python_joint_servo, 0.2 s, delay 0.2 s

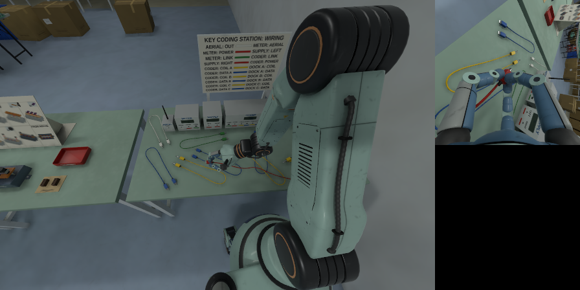R joints 3 28 140 96 50 -112, 351 168 166, 20 74 -64, 92 8 38, 6, tips 0 -14 145, 2 2 139, -13 8 145. Torso joints 307. Base. Head -11 56. Camera 40 196 767, 54 -11 -83, -19 -98 0
arm.servo_j([0.060, 0.494, 2.443, 1.679, 0.867, -1.946])
arm.gripper.move(0.006)
arm.move_thumb(0.000, -0.014, 0.145)
arm.move_index(0.002, 0.002, 0.139)
arm.move_middle(-0.013, 0.008, 0.145)
torso.move(0.307)
base.move(0.000, 0.000, 0.000)
head.move(-0.196, 0.983)

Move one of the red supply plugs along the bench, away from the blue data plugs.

arm.servo_j([-0.168, 0.782, 2.430, 2.124, 0.940, -2.285])
arm.gripper.move(0.000)
arm.move_thumb(-0.001, -0.001, 0.137)
arm.move_index(0.002, 0.002, 0.140)
arm.move_middle(0.001, -0.008, 0.134)
